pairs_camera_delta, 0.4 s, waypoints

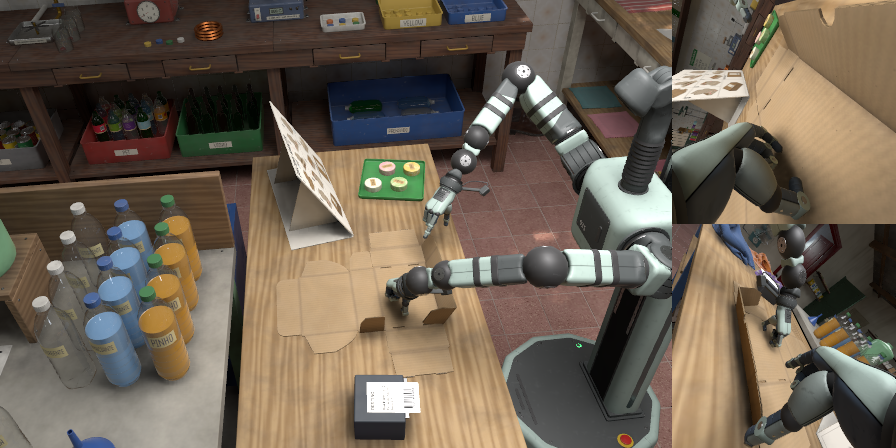R 279 15 1724, -9 84 54, -69 34 -64, 60, tips 13 -10 103, 13 88 104, 5 37 63, -8 34 56. L 165 217 1644, -9 80 60, 32 59 -74, 24, tips 13 -13 91, 14 -63 90, 5 -37 63, -9 -34 55. Base. Camera 2069, -5 -75 -65

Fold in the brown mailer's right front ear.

R: position x=-2 y=+1 z=+1 rotation rx=+0.0 ry=+0.1 rz=-0.1 grip=+1 thumb thumb_x=+0 thumb_y=+1 thumb_z=+0 index index_x=+0 index_y=+1 index_z=+0 middle middle_x=+0 middle_y=+0 middle_z=+0 ring ring_x=+0 ring_y=+0 ring_z=+0 | L: position x=+3 y=+16 z=+11 rotation rx=-1.4 ry=+0.8 rz=-1.0 grip=+8 thumb thumb_x=-1 thumb_y=+1 thumb_z=+1 index index_x=-3 index_y=-15 index_z=+6 ring ring_x=+0 ring_y=+0 ring_z=+0 | base forward=+0 left=+0 turn_left=+0.0
